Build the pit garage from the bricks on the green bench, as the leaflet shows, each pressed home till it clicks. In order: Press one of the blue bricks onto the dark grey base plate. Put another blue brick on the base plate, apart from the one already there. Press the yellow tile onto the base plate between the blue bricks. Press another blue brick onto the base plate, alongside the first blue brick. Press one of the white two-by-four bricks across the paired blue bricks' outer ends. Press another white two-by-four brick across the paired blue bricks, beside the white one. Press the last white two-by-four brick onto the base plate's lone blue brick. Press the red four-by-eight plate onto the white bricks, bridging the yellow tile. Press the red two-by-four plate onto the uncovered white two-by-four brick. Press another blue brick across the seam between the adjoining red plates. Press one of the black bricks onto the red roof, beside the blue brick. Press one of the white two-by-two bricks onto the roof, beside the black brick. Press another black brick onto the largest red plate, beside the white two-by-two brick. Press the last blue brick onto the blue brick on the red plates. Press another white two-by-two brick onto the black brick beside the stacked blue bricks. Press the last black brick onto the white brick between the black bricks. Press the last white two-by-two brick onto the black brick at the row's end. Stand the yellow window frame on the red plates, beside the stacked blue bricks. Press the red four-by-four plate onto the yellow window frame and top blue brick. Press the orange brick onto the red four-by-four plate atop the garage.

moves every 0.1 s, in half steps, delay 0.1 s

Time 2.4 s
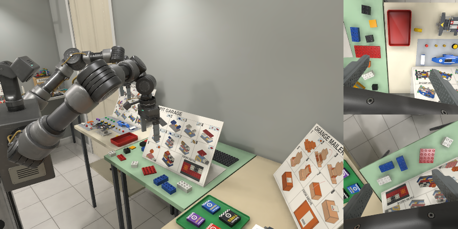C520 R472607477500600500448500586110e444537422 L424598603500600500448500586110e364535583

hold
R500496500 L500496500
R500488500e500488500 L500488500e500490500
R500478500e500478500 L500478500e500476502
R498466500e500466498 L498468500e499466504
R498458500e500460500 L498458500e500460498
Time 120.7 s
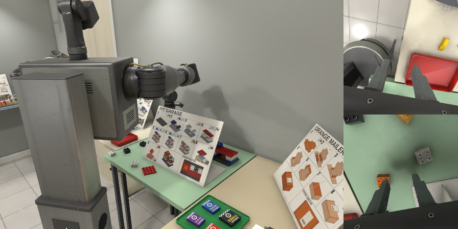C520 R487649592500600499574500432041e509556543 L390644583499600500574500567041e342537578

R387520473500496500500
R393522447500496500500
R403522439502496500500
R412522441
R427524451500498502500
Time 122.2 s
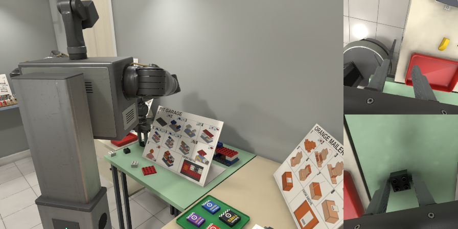C520 R450665576500600500577500436041e493569545 L390644583500600500574500567041e342537578

R500500500500500500464
hold
R502496501
R517480510500508500500
R538464524500518500500
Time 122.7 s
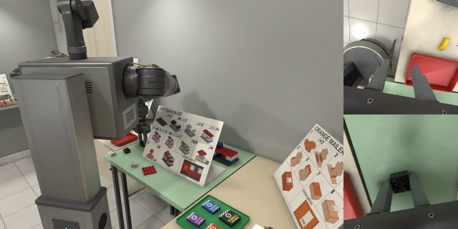C520 R450664577500600500576500435030e494568545 L390644583500600500574500567041e342537578

R565460542500528500500
R588462557500536500500
R602466564500542500500
R607470563500546500500
R614472537500546500500e547470491
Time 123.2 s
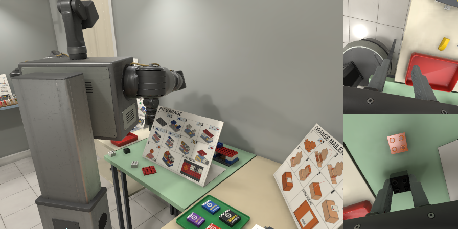C520 R471655590500600500553500415030e503562544 L390644583500600500574500567041e342537578

R617474499502546500500e582468481
R616476460502546500500e614474461
R610480433500546500500e623472444
R602482420500544500500e618474435
R600486417498544500500
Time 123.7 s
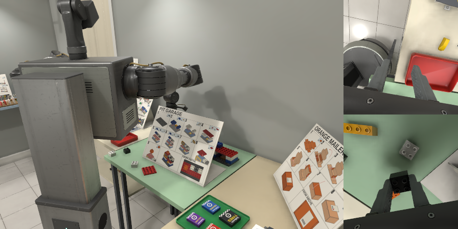C520 R501648583500600501513501401030e531554533 L391644583500600500574500567041e342537578

R600486419498544500500
R602488418498544500500
R604488418500544500500
R602490418500544500500
R602492418498546500500
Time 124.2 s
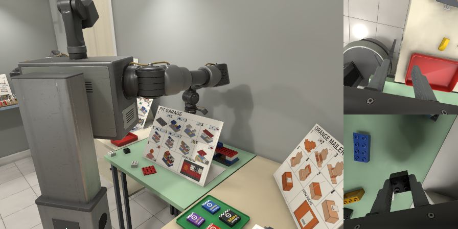C520 R528645562500600501472501404030e556553509 L390644583500600500574500567041e342537578

R600492419498544500500e559486404
R602494418500544500500
R600496421500544500500
R592502427498540500500
R578506438498534499500
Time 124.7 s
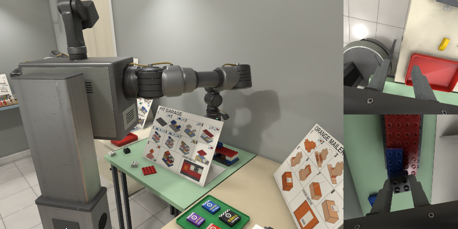C520 R555644540500600500436500423030e569551484 L390644583500600500574500567041e342537578

R549508462500520498500
R521506485500510500500
R505504497
hold
hold
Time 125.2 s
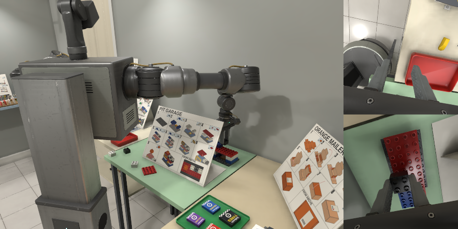C520 R564645533500600500426499433030e571552478 L390644583500600500574500567041e342537578

hold
R500506500
R500514500501500498500
R500524500
R498528500
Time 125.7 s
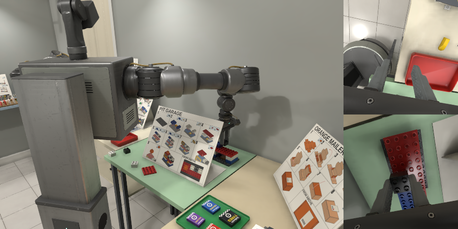C520 R564647533501600500426500433030e570553479 L390644583500600500574500567041e342537578

R498524500
R498516500
R498514500
R498520500
hold
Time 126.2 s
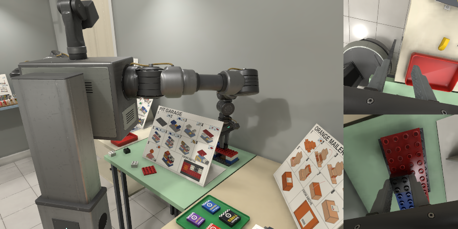C520 R564651533501600501426501433030e570555480 L390643583500600500574500567041e342537578

hold
R500514500
R500510500
R498508500
hold
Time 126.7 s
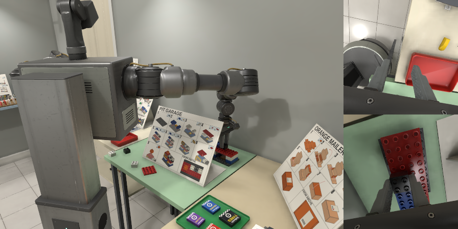C520 R564651533501600500426501433030e570555480 L390644583500600500574500567041e342537578

hold
hold
R500498500
R500490500
hold
R498500500
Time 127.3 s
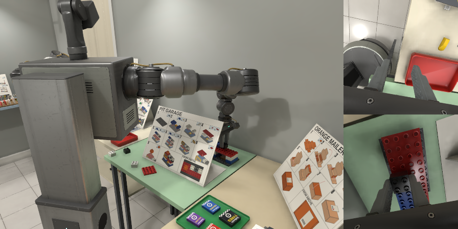C520 R564650534501600500426501433030e570554479 L390644584499600500574500567041e342537578

R496508501
R499512502
R500516502
R500520500
R500520500
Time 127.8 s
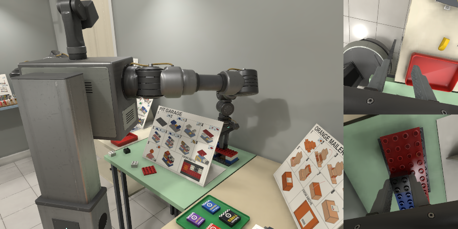C520 R563652534501600500426501433031e570555480 L390643583500600500574500567041e342537578

R500514500
R500508500
R500502500
Re500492502
R500500500
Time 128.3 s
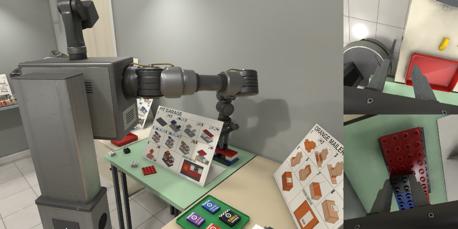C520 R563652534501600500426501433030e570555480 L390644583500600500574500567041e342537578

hold
hold
R500500500500500502511
hold
hold
hold
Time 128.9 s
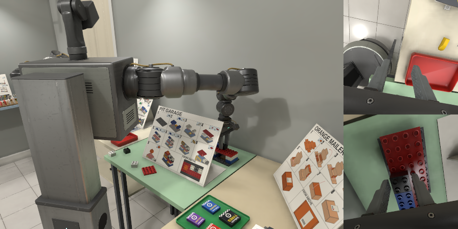C520 R563652534500600500426500433041e570554480 L390644583500600500574500567041e342537578

R500484500
R500456500
R484440512
R460440530
R434454552498500500500e482472562
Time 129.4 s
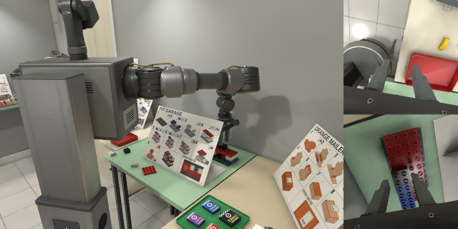C520 R561643535500600501426501433041e570550481 L391643583499600500574500567041e342537578

R414474572e469478587
R402490581e457484598 Le502502500
R398496580e448482601
R399494579e441484600
R399494579e435488598
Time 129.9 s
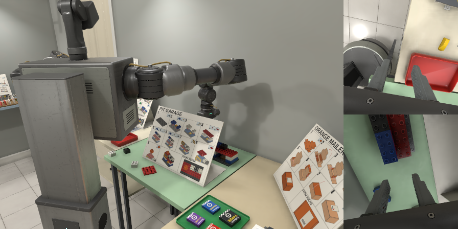C520 R537638555500600500426500433041e558545506 L390644584499600500574500567041e342537578

R398496582e424490596
R398498582e419492591
R400500581500498500500e413500586
R400500581e406508580
R400500581502494500500e401506575
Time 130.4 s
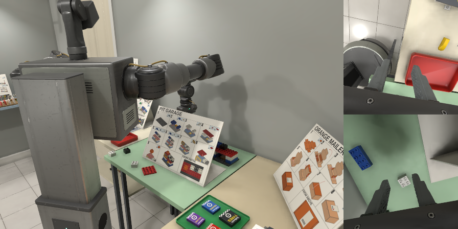C520 R511637576500600499426499432041e536544530 L390644584500600500574500567041e342537578

R400502579502488500500e390508567
R400502579500484500500e377506564
R400504579500482500500
R395502568502480500500
R387504545502480500500
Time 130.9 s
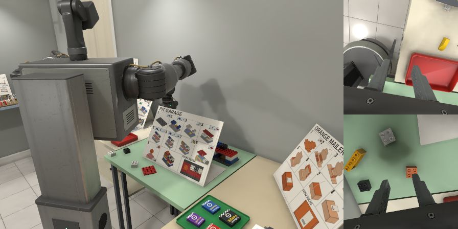C520 R484638598500600499435499424041e502547546 L390644584500600500574500567041e342537578

R388506504502480500500
R397506456502480500500
R406508424502480500500
R411508410500480502500e508494500
R416508405500482502500
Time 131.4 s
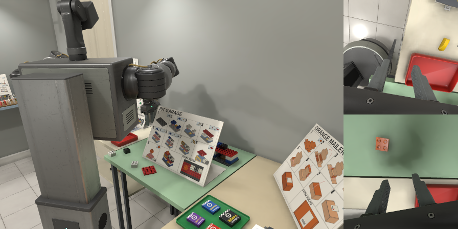C520 R455640590500600500451501413041e493548548 L390644583500600500574500567041e342537578

R419510400500482500500e486490503
R435514392498480500500e490494502
R462514384498480500500e504502501
R489516375498480500500e518510498
R509516373498482500500
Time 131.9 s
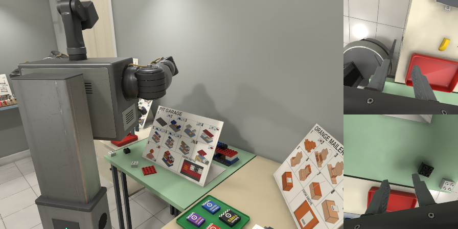C520 R439643562500600501467501406041e493548548 L390644583500600500574500567041e342537578

R519520372498482500500
R519526372498482500500
R517532381498482500500
R516538387498482499500
R514542410500486498500e479546499
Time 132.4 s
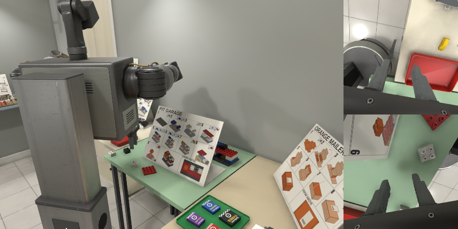C520 R443650529499600500483500401041e495557547 L390644583500600500574500567041e342537578

R510546436500490500500e485548495
R504538464500494500500
R503520485
hold
hold
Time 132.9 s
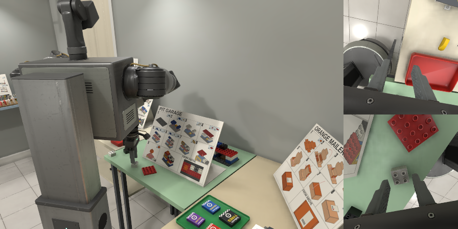C520 R445659517500600501490500401041e492565546 L390644583500600500574500567041e342537578

hold
R500522502500498500500
R500542502
R500536500
R500516500500500500460
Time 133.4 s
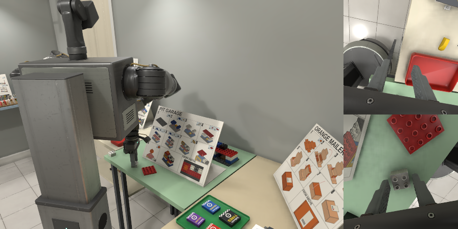C520 R445664517500600500491500400041e493570545 L390644583500600500574500567041e342537578

R500504500500500500460
R500500500500500500460
R500500500500500500461
hold
hold
R500494500
